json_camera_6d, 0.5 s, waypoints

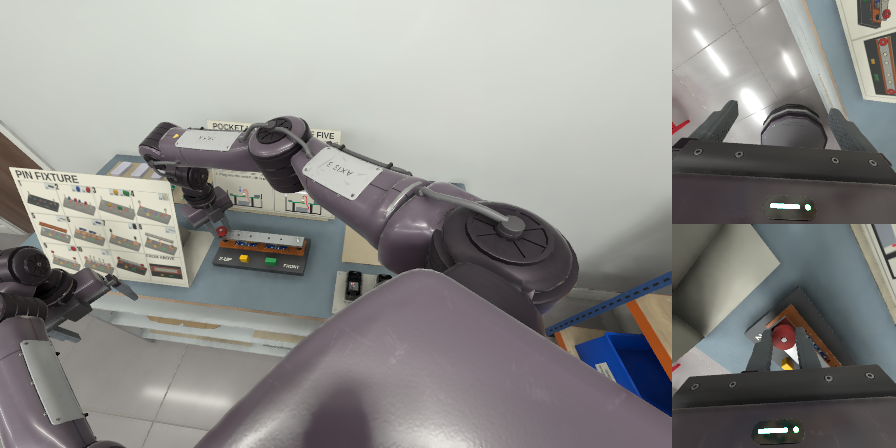R -330 16 735, 0 62 78, 67 -58 46, 27. L -515 202 570, 0 62 79, 65 -60 47, 110. Base. Head -49 52. Camera 681, 0 -62 -79
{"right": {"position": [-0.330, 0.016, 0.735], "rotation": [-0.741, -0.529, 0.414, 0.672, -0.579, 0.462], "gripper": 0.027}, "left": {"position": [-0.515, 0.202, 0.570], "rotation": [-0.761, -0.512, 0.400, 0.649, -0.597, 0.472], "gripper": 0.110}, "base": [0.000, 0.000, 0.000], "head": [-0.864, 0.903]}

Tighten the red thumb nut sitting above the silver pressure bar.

{"right": {"position": [-0.331, 0.016, 0.734], "rotation": [-0.809, -0.465, 0.358, 0.587, -0.638, 0.499], "gripper": 0.038}, "left": {"position": [-0.515, 0.202, 0.570], "rotation": [-0.760, -0.513, 0.398, 0.649, -0.596, 0.472], "gripper": 0.110}, "base": [0.000, 0.000, 0.000], "head": [-0.856, 0.902]}
